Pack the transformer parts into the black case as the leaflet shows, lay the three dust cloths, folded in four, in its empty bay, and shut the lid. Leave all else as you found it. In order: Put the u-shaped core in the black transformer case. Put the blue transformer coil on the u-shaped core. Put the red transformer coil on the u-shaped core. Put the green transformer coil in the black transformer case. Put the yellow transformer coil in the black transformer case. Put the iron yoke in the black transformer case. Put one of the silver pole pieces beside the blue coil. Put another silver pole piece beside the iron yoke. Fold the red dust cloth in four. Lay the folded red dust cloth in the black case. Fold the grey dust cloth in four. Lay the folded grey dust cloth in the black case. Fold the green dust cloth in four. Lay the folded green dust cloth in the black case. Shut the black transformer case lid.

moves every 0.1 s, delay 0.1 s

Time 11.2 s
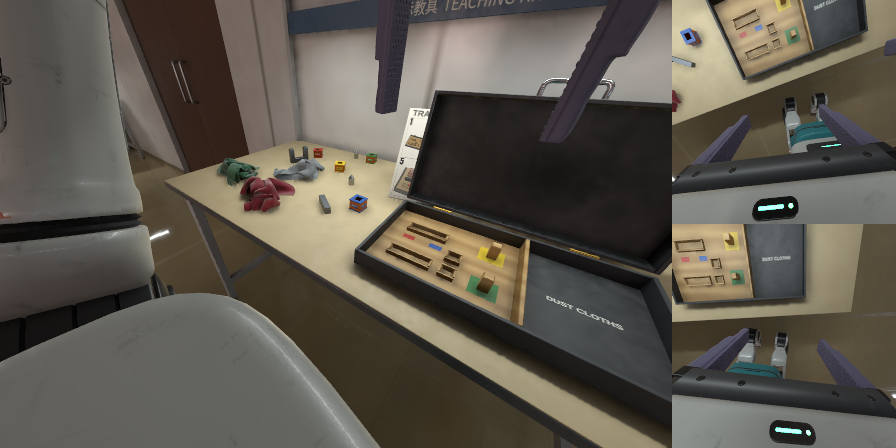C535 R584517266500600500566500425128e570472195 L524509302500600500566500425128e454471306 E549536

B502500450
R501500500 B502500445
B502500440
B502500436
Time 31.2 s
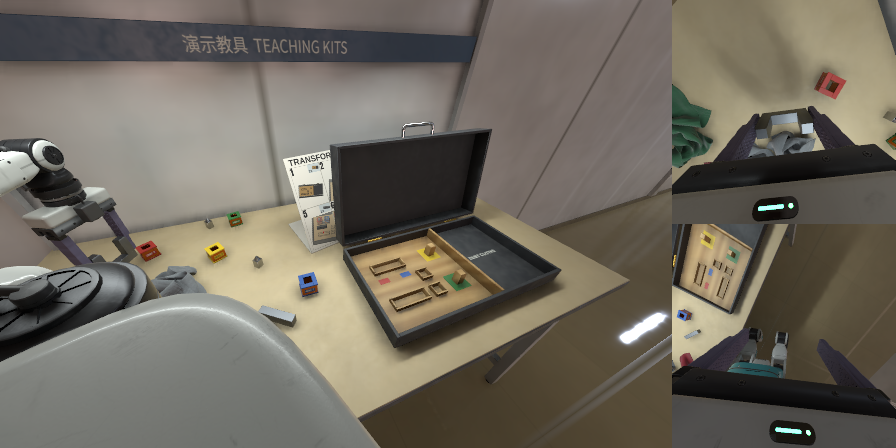C536 R584518266500600500566500425128e571472195 L361599352499600500513500599088e379538279 E549536

L537480499500508499500
L540485499500508499500
L541487500500508499500
L541491499500508499500
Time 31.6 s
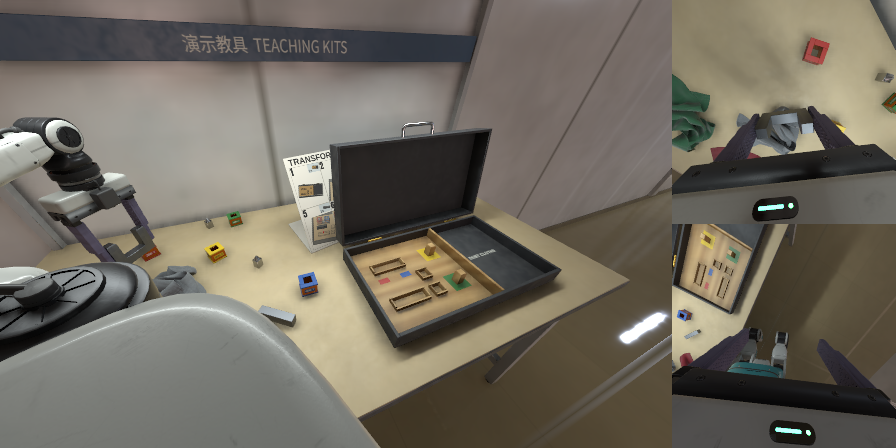C535 R584517266500600500566500425128e570472195 L378592352500600500525500597088e378535277 E549536

L542494499500508499500
L542495500500508500500
L542495500500508500500
L542496500500508499500
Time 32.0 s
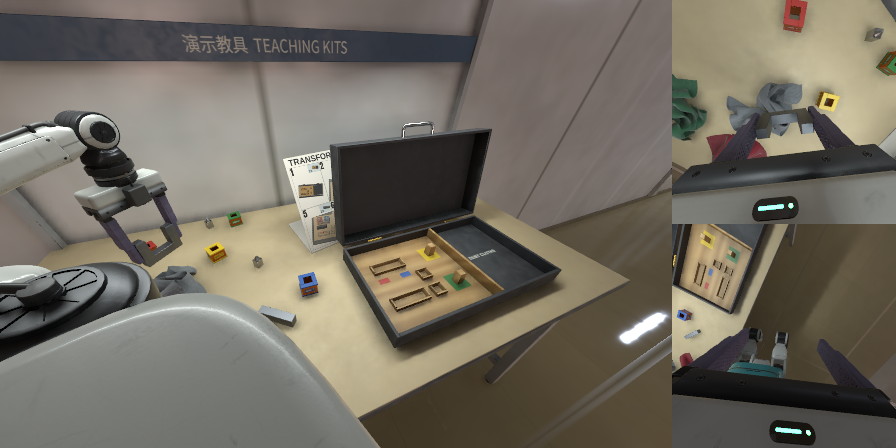C535 R584517266500600500566500425128e570472195 L396590352499600500537500593088e379535280 E549536

L542496500500508499500e502502514
L542496501500508499500e503502517
L542497501500508499500
L542497500500507500500e505490519
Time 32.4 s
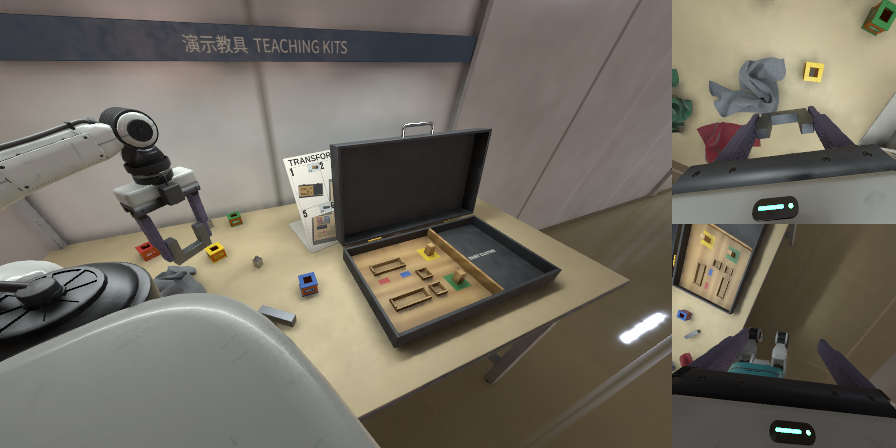C535 R584517266500600500566500425128e570472195 L415589352500600500548500588088e380535287 E549536

L542497500500507500500e507488522
L542497500499508499500
L542497501500508499500
L541498502500508500500
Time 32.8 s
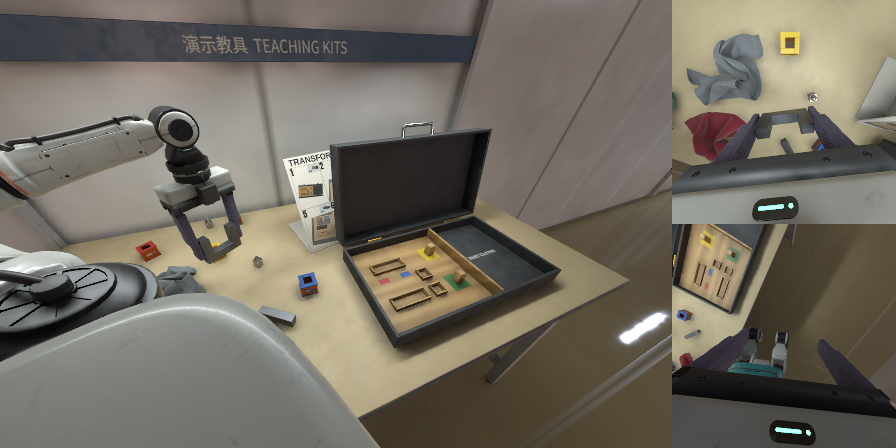C535 R584517266500600500566500425128e570472195 L434589352500600500558500581088e384532298 E549536

L541498502500508500500
L542498502500508499500
L542498502500508499500
L542498502500508499500
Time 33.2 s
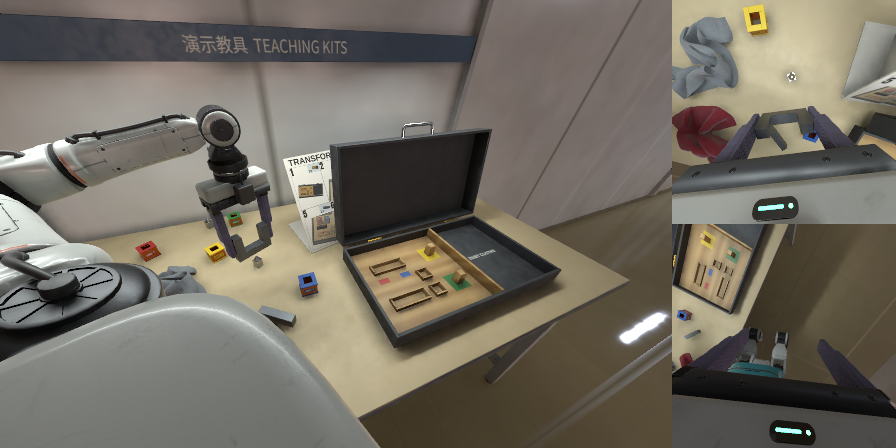C535 R584517266500600500566500425128e570472195 L452589353500600500568500573088e391533312 E549536

L542499502500508500500
L542500502500508500500
L541500502500508499500
L541499502500508499500
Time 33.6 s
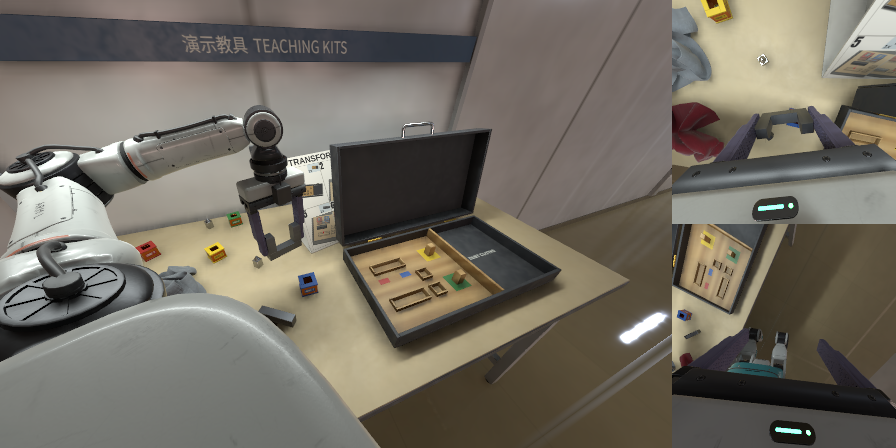C536 R584517266500600500566500425128e570472195 L471589354500600500576500564088e403537327 E549536

L542500502500508500500
L542501503501508500500
Re499500500 L542501504500508499500e535505521
L541500505500509499500
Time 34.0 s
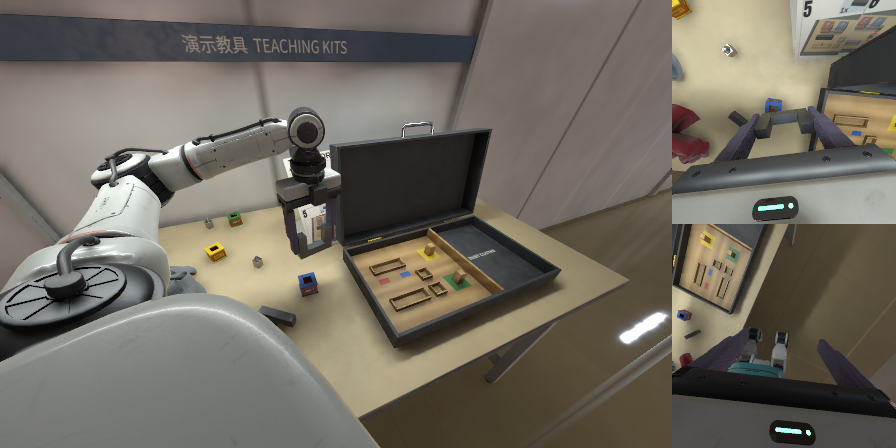C535 R584517266500600500566500425128e570472195 L489590356499600499584501554088e419541338 E549536

L541499506501509499500
L541501507501507500500
L541502509500506500500
L540503510500505499500
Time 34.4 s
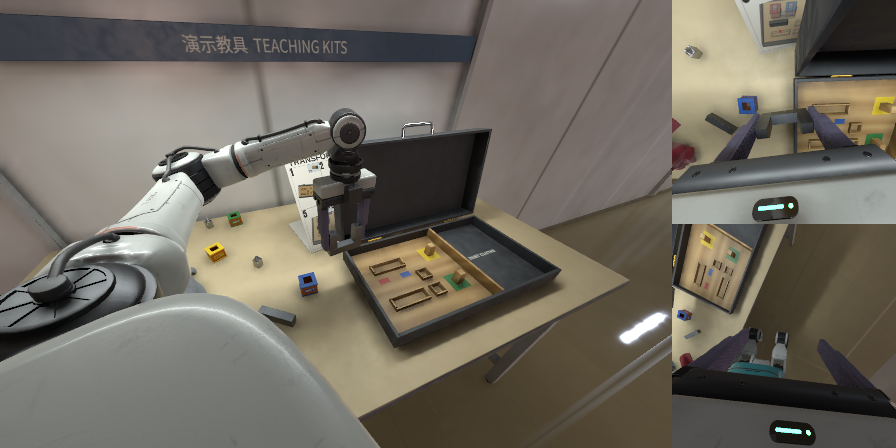C535 R584517266500600500566500425128e570472195 L508591359499600500590501544088e437543345 E549536

L539504510500504499500
L539505511501504499500
L539506512501503499500
L536506512500503499500
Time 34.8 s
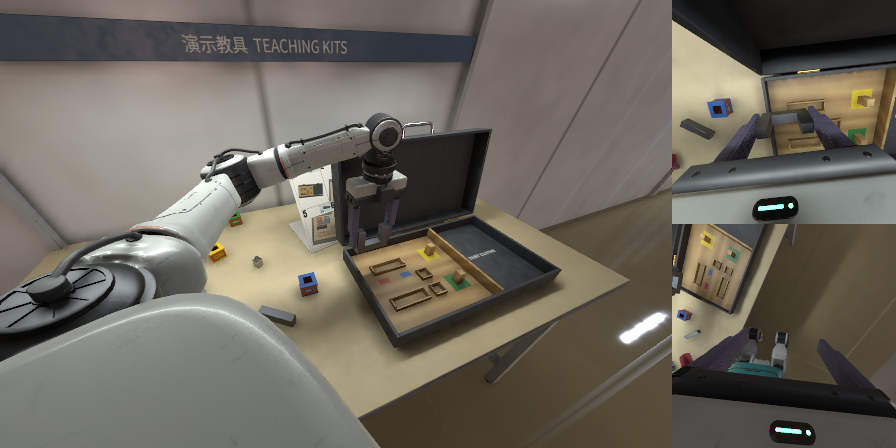C535 R584517266500600500566500425128e570472195 L525594364500600500592501539088e454545347 E549536

L531505511e531498499
L524503509501502500500e524496498
L518502507
L510500504501501499500
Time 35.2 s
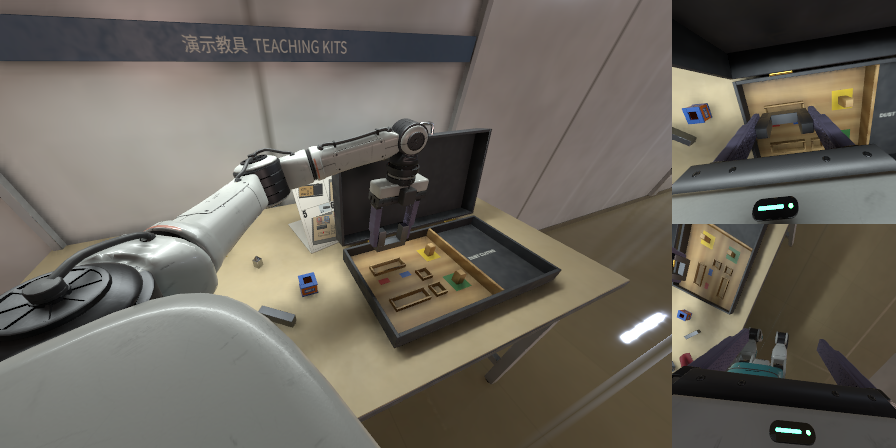C535 R584517266500600500566500425128e570472195 L537597368499600500593501536088e467544346 E549536

hold
hold
hold
L498504495
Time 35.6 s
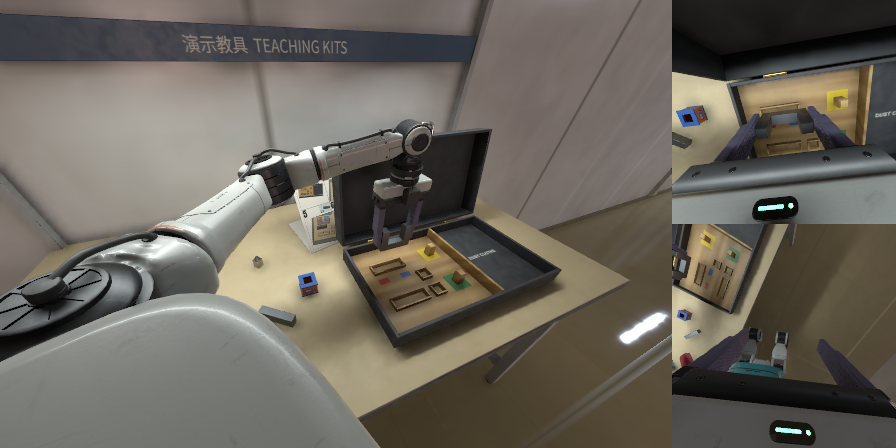C535 R584517266500600500566500425128e570472195 L537597368500600500593500536088e467544346 E549536

L497511490
L497514490
L497515493
L498515496
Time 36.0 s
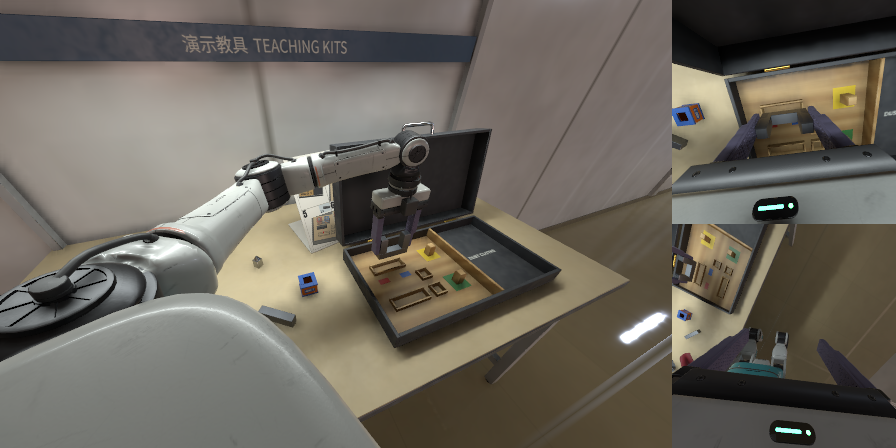C535 R584517266500600500566500425128e570472195 L536604365500600500593500536088e464547347 E549536

L499515497499499500500
L500508499
L500501500500500500500
hold
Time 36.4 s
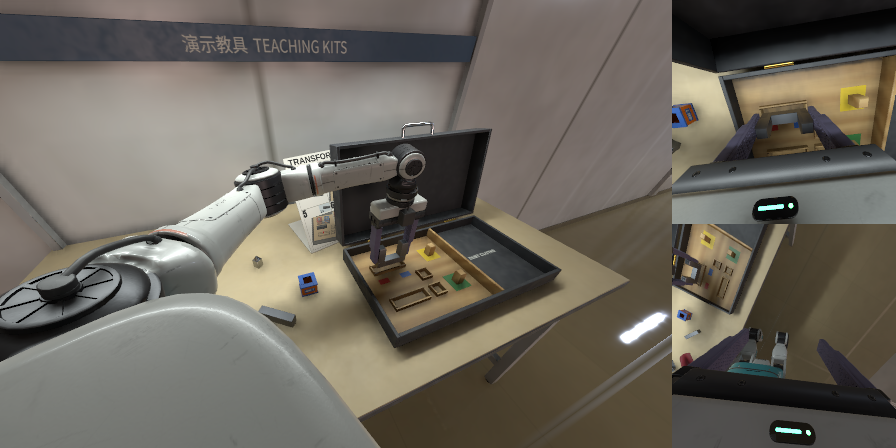C536 R584517266500600500566500425128e570472195 L536608364500600500593500536088e464549346 E549536

hold
L500498500
hold
L500499500
L500501500
L499502499
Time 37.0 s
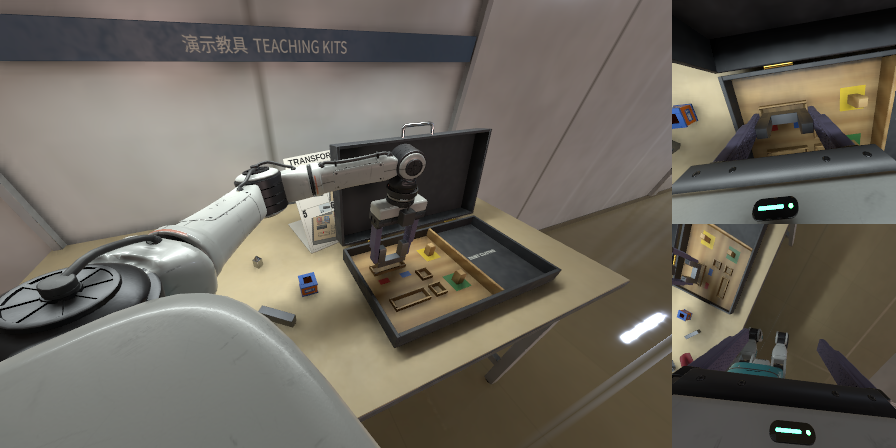C535 R584517266500600500566500425128e570472195 L536609364500600500593500536088e464550346 E549536

L499502499
L500502500
L500503500
L500503499
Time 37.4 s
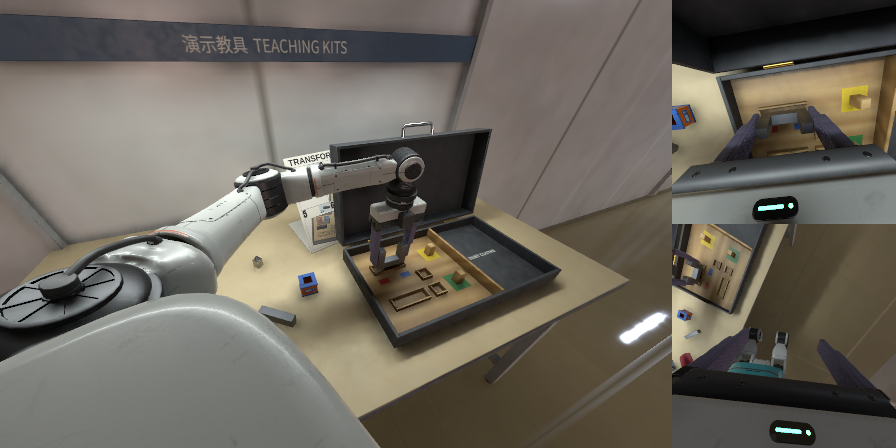C535 R584517266500600500566500425128e570472195 L536611364500600500593500536088e463550346 E549536

L500502499
L500501500
L500502500
L500502500
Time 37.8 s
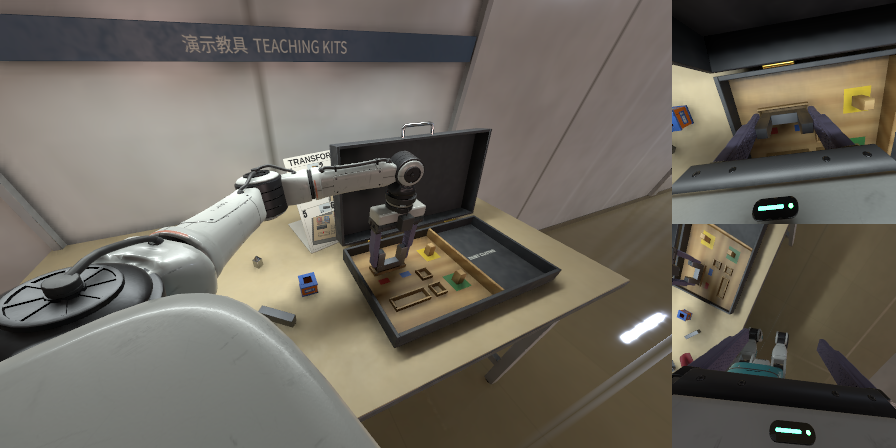C535 R584517266500600500566500425128e570472195 L536613364500600500593500536088e463551346 E549536

L500503499
L500504499
L500499500500500500500
L501498499
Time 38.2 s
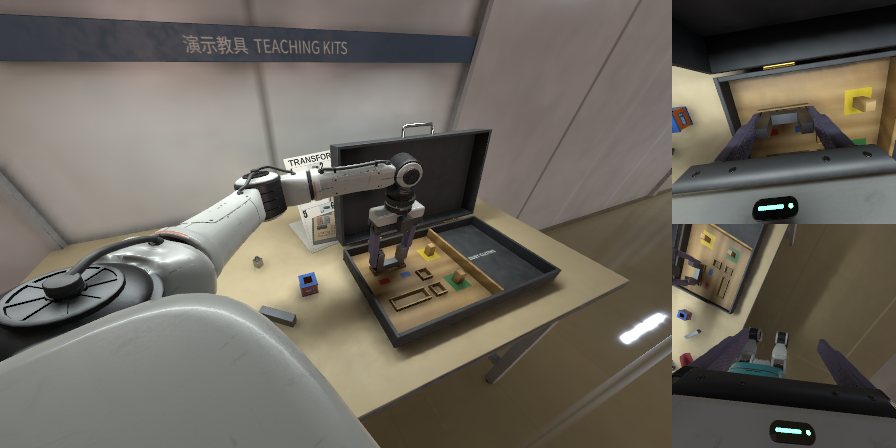C535 R584517266500600500566500425128e570472195 L536613364500600500593500536088e463552346 E549535

hold
hold
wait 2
L501497499
L501497499499501500500
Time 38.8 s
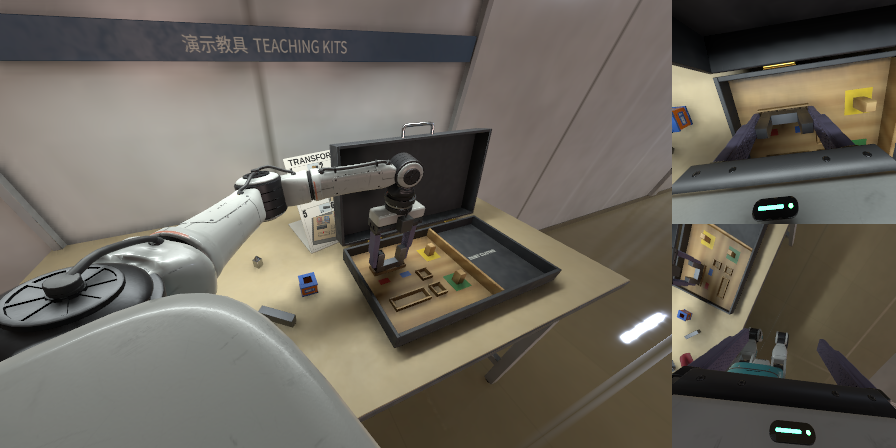C536 R584517266500600500566500425128e570472195 L536613364500600501593500537088e463551346 E549536

L501498500
L501500500
L501501500
L501501500
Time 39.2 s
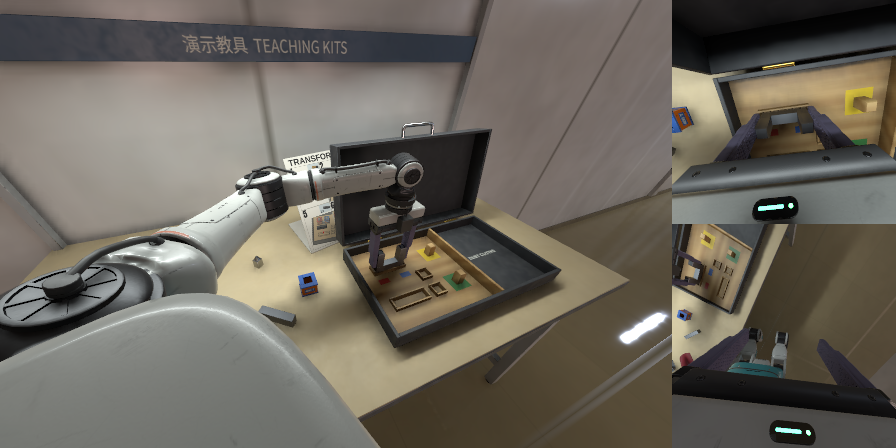C535 R584517266500600500566500425128e570472195 L536613365499600500593501536088e464552346 E549536

L501501500
L501502500
L501502500
L501502500
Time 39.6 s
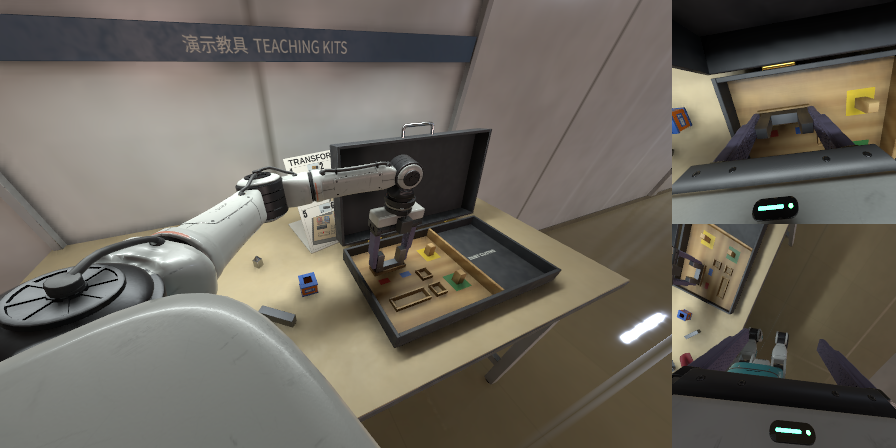C535 R584517266500600500566500425128e570472195 L536615365499600500593501536088e464552346 E549536

L501502500
hold
hold
L500499500
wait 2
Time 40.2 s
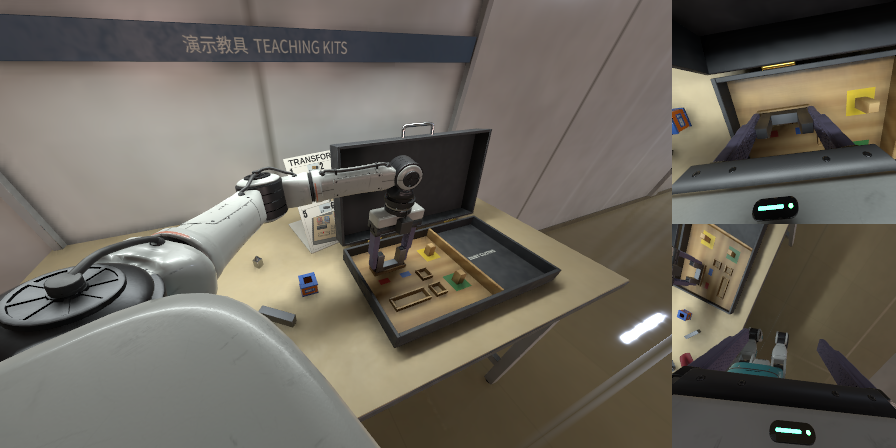C535 R584517266500600500566500425128e570472195 L536615365500600500593500536088e463552346 E549536

hold
L500498500
hold
hold
hold
L500500500500500500514
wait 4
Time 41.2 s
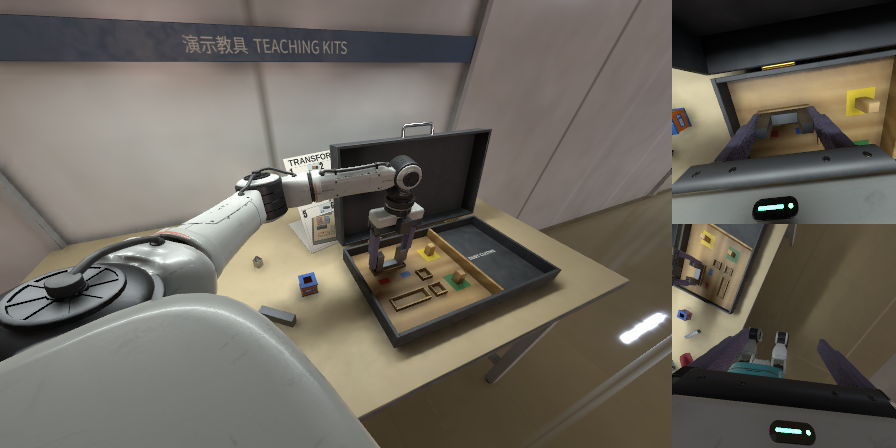C535 R584517266500600500566500425128e570472195 L536615365500600500593500536100e463552346 E549536

hold
hold
hold
L500491499
L500479499
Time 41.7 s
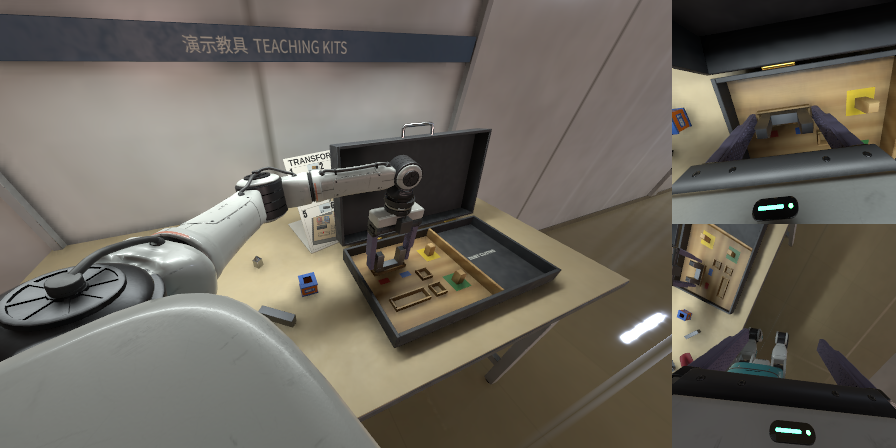C535 R584517266500600500566500425128e570472195 L536613364500600500593501536102e463552346 E549536

L496468498
L489463495499501500500
L474472491
L461485488
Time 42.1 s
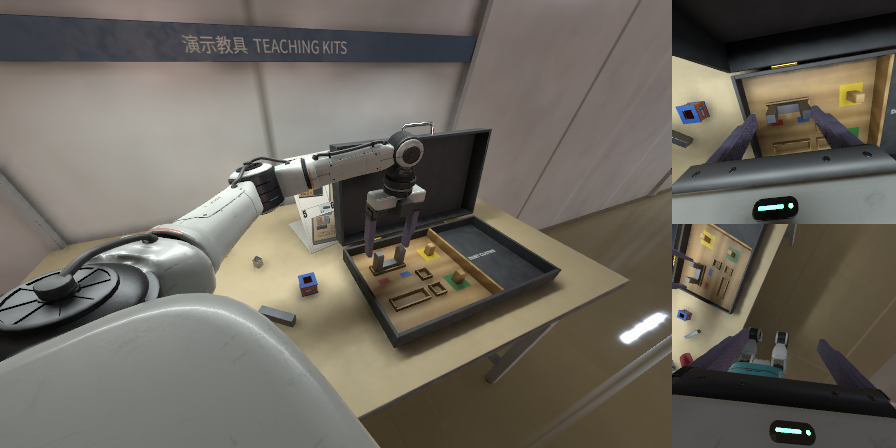C535 R584517266500600500566500425128e570472195 L530599362500600499594500535102e458547347 E549536

L454495486500501500500
L453501486
L453504486499502500500e450495491
L453507486499502501500e451493488
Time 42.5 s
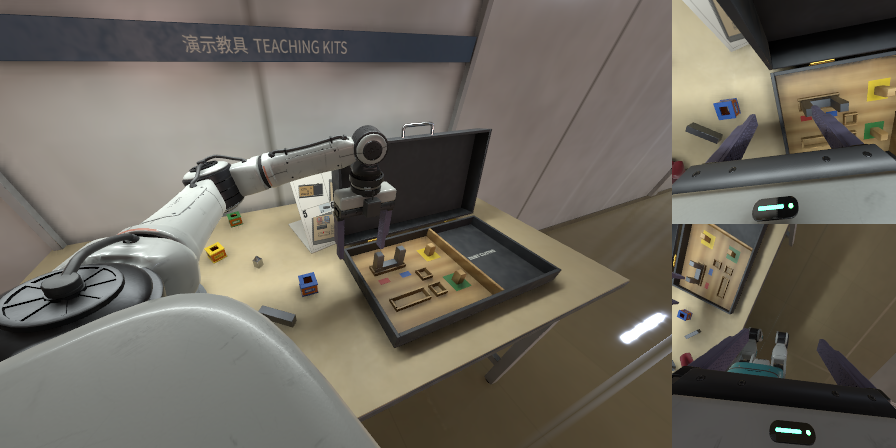C535 R584517266500600500566500425128e570472195 L510599356501600500594499533102e436546345 E549536

L453508486499502501500
L454509486499502501500
L459511487
L465514488
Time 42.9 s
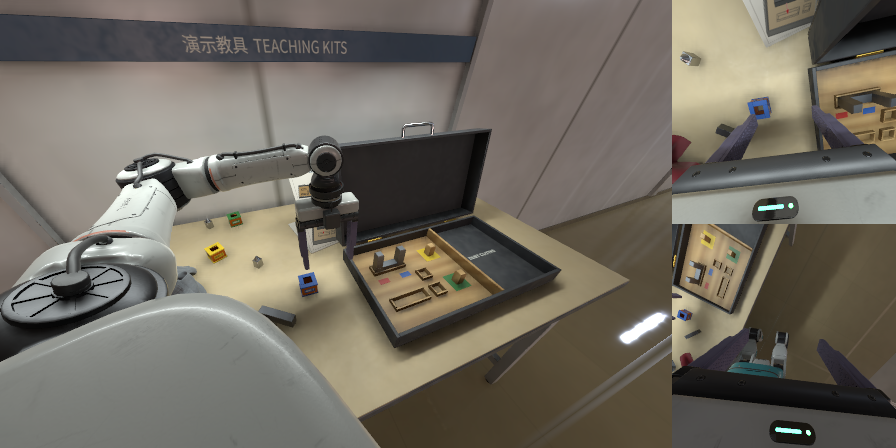C535 R584517266500600500566500425128e570472195 L490603350500600500595500531102e416542337 E549536

L474515491
L482513494
L490507497
L497502499500500500500
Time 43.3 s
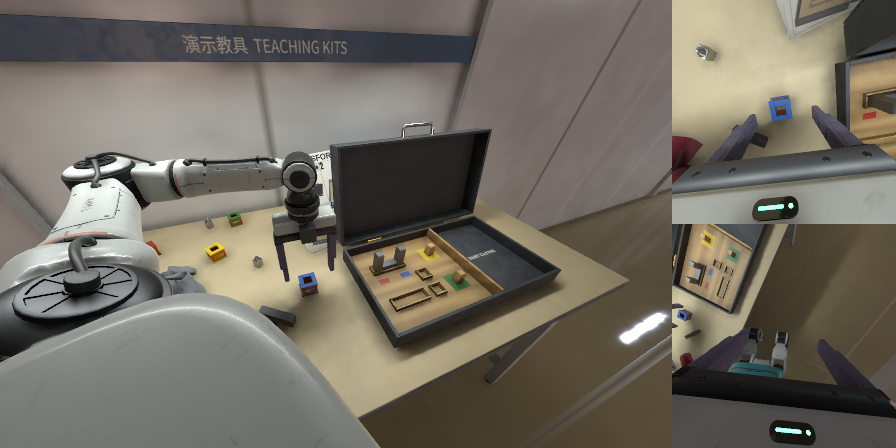C535 R584517266500600500566500425128e570472195 L481608347500600499595500531102e408539331 E549536

hold
hold
L497511501500500500462
L495521501500499500500
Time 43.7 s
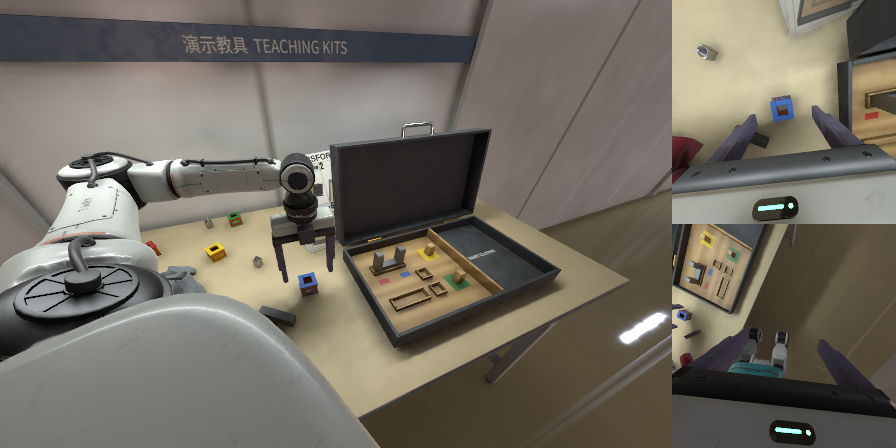C535 R584517266500600500566500425128e570472195 L481610347500600499595500531102e407539331 E549536

L496524501
L499524501
L500524501
L500523500
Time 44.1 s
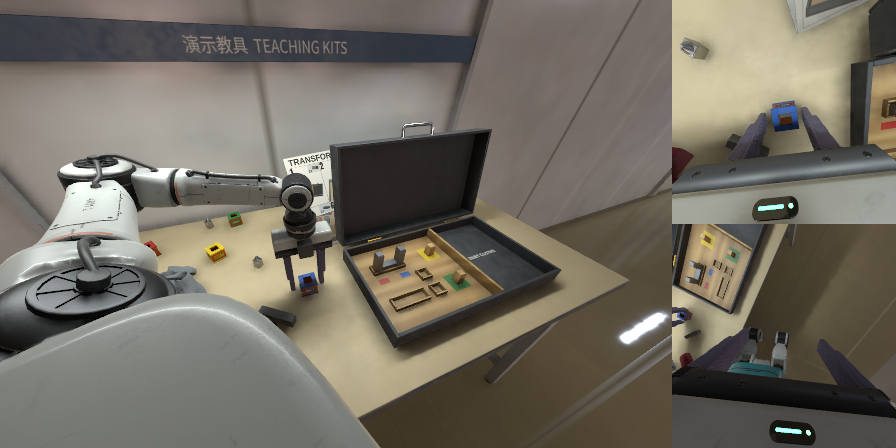C535 R584517266500600500566500425128e570472195 L480621348500600499595500531064e408540331 E549536

L500514500
hold
hold
hold
L500505499499500500494
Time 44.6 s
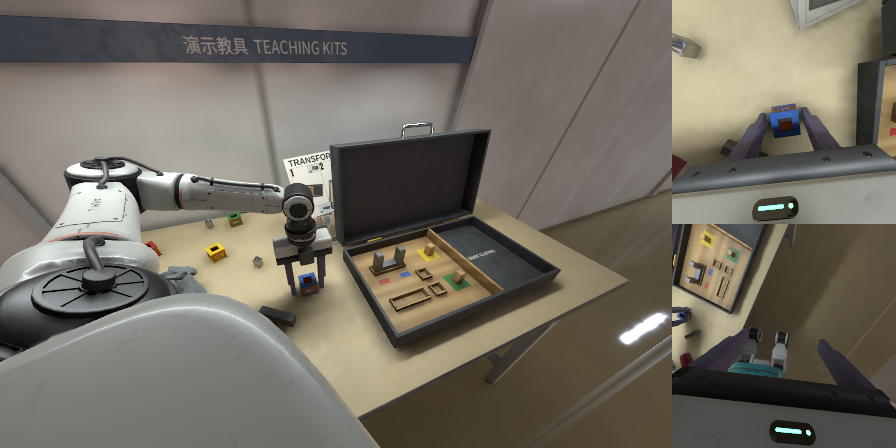C535 R584517266500600500566500425128e570472196 L480623348500600500595500532064e408541332 E549536

hold
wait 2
L500505500499500500494
hold
L500505500500500500494
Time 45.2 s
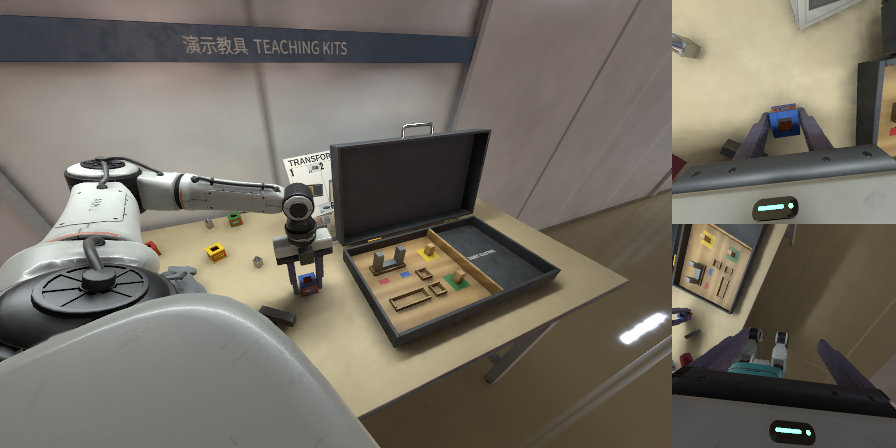C535 R584517266500600500566500425128e570472196 L480623348500600500595500532053e408541332 E549536

hold
L500505499499500500494
hold
L500505499499500500494
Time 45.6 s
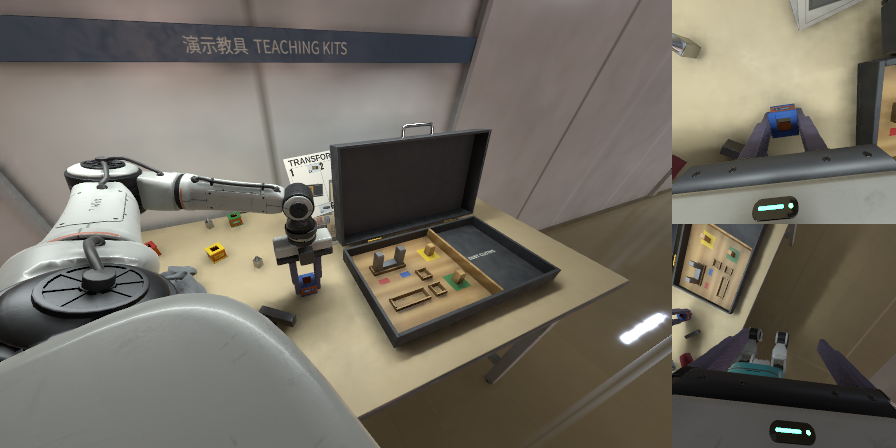C535 R584517266500600500566500425128e570472196 L480623348500600500595500532044e408541332 E549536

hold
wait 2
L499494500
L500481500
L504465503
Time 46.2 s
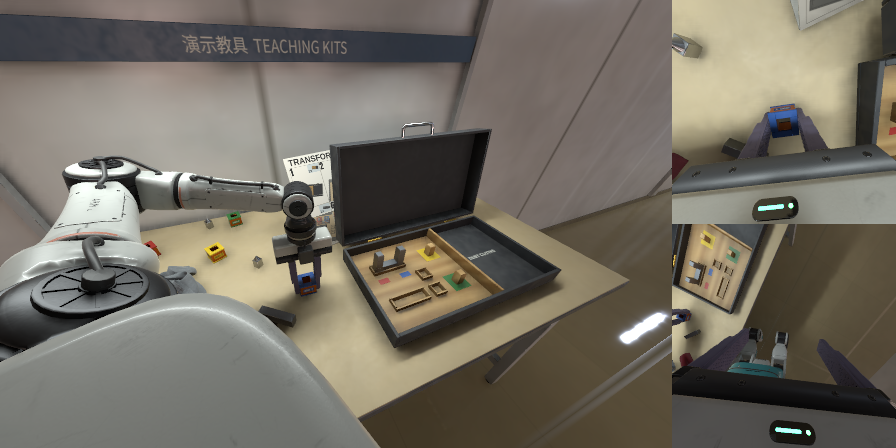C536 R584517266500600500566500425128e570472195 L480619348500600499595500532044e408540331 E549536

L510456505501499500500
L522460508
L532468511500500500500
L539477513e539510523
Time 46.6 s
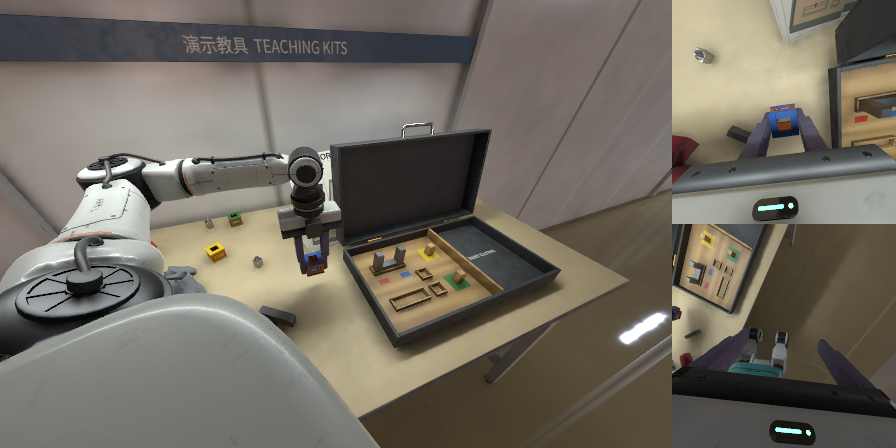C535 R584517266500600500566500425128e570472195 L489602351500600499595500532044e415542336 E549536

L543484514e545507522
L545490515501499500500e547506519
L546494516e546505515
L546496516500499499500
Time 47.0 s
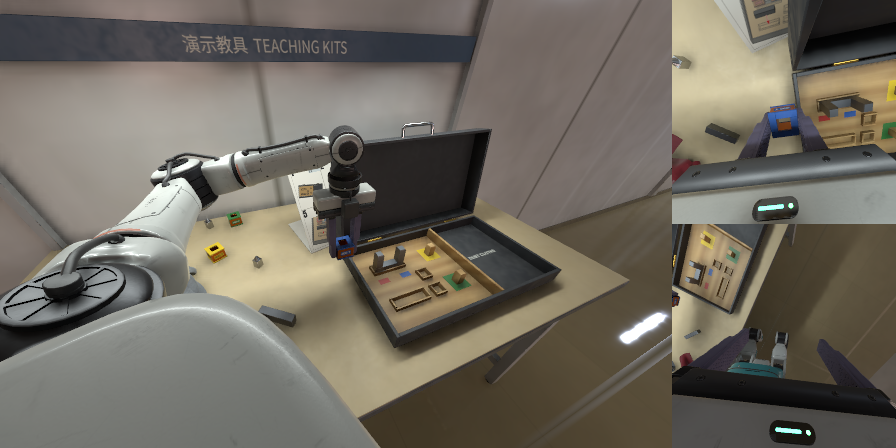C535 R584517266500600500566500425128e570472195 L508597358499600499594501533044e436545345 E549536

L546496516500498499500
L546497516
L545499516
L542501516501499499500
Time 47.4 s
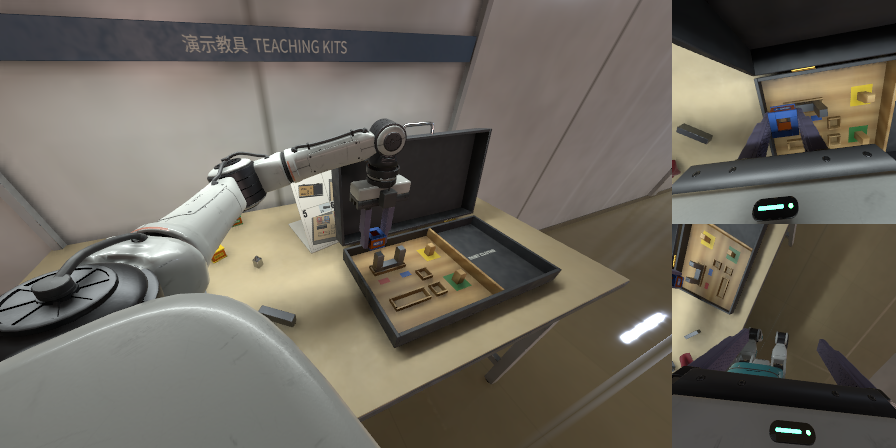C535 R584517266500600500566500425128e570472195 L528596365500600498594501535044e458546347 E549536

L537503515
L529504513
L521504510
L511502506
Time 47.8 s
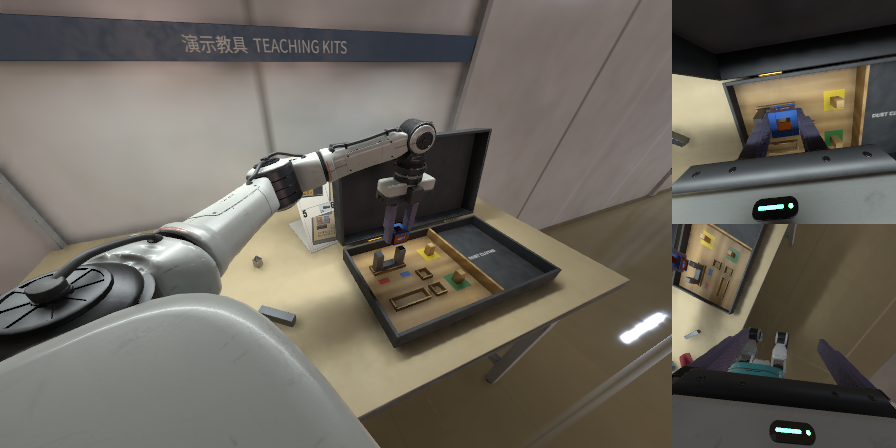C535 R584517266500600500566500425128e570472195 L542598370500600499593501536044e473545345 E549536

hold
hold
hold
L501502497
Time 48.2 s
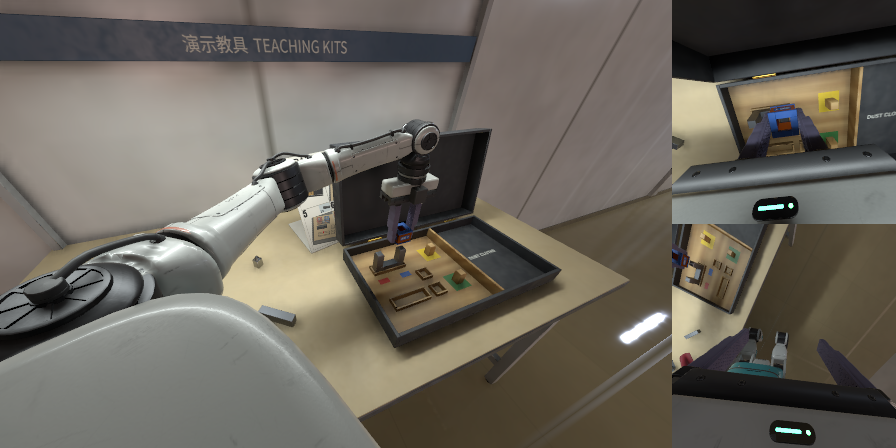C535 R584517266500600500566500425128e570472195 L543598371501600499593500536044e473545345 E549536

L503504494501501500500
L503505493
L502506494
L501507495
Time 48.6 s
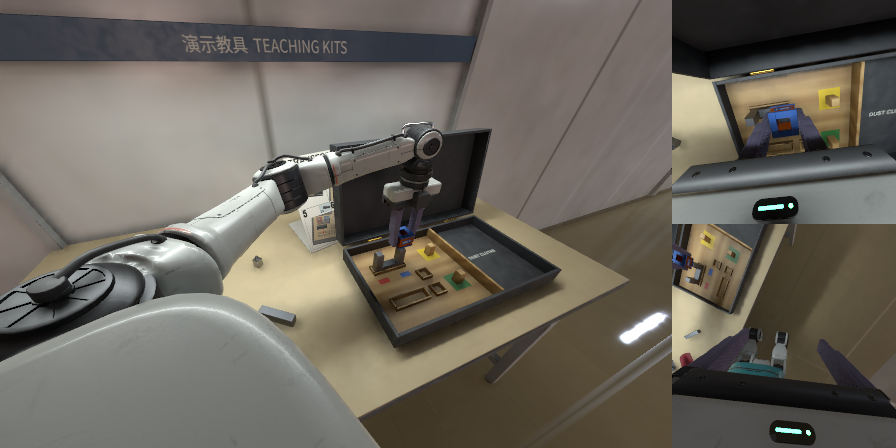C535 R584517266500600500566500425128e570472195 L544600368500600500594499535044e473547345 E549536

L501507496
hold
L500501499500500501500
hold
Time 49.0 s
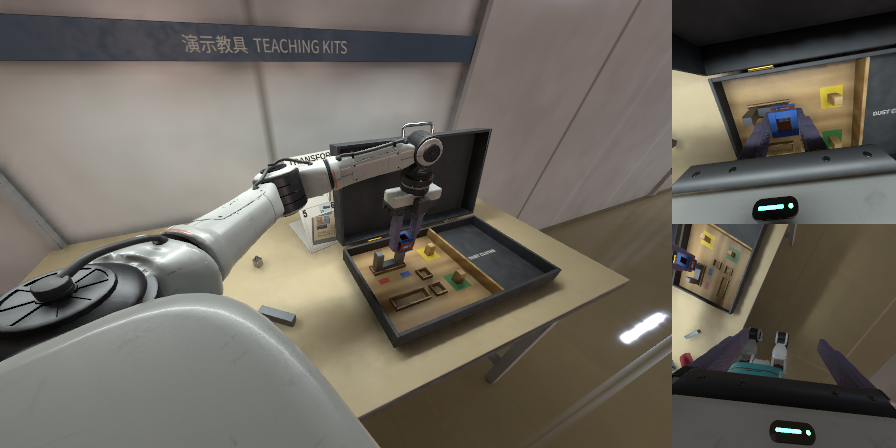C535 R584517266500600500566500425128e570472195 L544602367500600500594500535044e473548345 E549536

hold
hold
L499501499e498496501
L499502498e497497501
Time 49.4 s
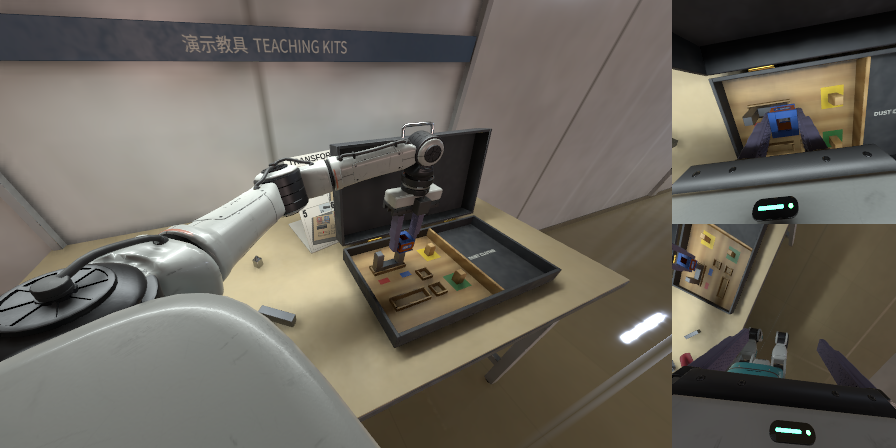C535 R584517266500600500566500425128e570472195 L544603367500600500594500535044e473547345 E549536

L499503499
L499505499
L500505500
L500504500
